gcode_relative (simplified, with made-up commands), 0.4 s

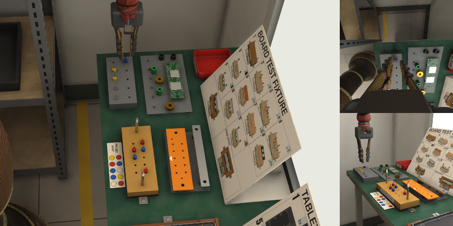R 655 40 80, -2 -1 -100, 86 -51 -1, 22. Camera -51 -949 1386, 41 44 -80, 79 -61 7

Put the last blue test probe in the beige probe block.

G91 G1 X-0.2 Y1.1 Z-3.2
